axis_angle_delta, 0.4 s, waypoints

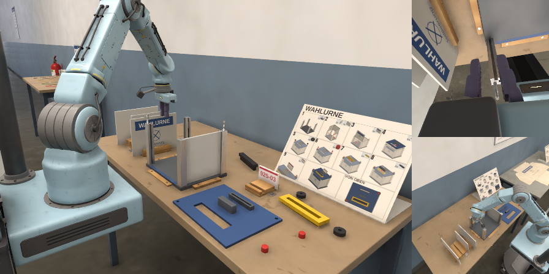R 485 320 1014, 0 0 -100, 0 -100 0, 22. Camera -97 -738 1297, 58 76 -31, 80 -60 1

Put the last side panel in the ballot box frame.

position: 1.4 16.2 -0.4; rotation: 0.98 -0.18 0.08 0.2
